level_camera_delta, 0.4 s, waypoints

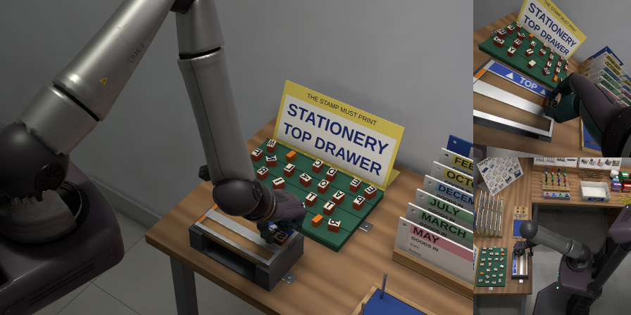R 49 1024 918, 1 100 1, 69 -2 72, 10, tips 16 29 125, 15 63 126, 6 44 63, -10 42 56, -22 41 51. Base. Camera 1087, -2 67 74, 100 3 0

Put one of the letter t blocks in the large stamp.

R500500500500500500510t499492500i500507500m500498506r500500503l500499504 B500500500
